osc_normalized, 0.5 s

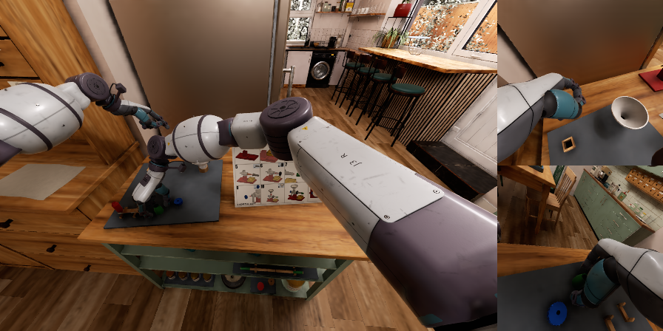R 656 277 32, 0 0 -100, -64 77 1, 29, tips 21 24 153, 22 92 155, 9 54 93. L 917 282 220, -20 -33 -92, -97 18 15, 0, tips 45 -95 117, 41 -136 150, 7 -50 80. Base. Head -10 41. Camera 215 -14 593, 75 -13 -65, -17 -99 0

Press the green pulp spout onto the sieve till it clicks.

[0.000, 0.000, 0.000, 0.000, 0.000, 0.000, 0.78, 0.001, 0.079, 0.001, 0.008, -0.071, 0.001, 0.000, 0.000, 0.000, 0.000, 0.000, 0.000, 0.000, 0.000, 0.000, 1.00, 0.000, 0.000, 0.000, 0.000, 0.000, 0.000, 0.000, 0.000, 0.000, 0.000, 0.000, 0.000, 0.000, 0.000]
